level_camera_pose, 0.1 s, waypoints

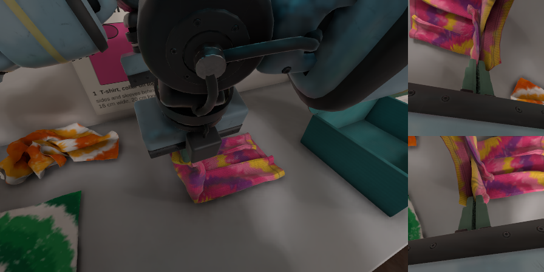R -23 214 199, -10 94 33, 93 -3 37, 3. L -67 216 319, 17 98 -11, -93 12 -36, 3. Base. Head 0 42. Camera 362, 0 67 74, 100 0 0
R494554300490594533593497537003 L483554330517598489407512464003 B500500500 E500500

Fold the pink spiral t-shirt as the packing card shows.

R499552302491594533593496537001 L488552332519598491408514464000 E496501
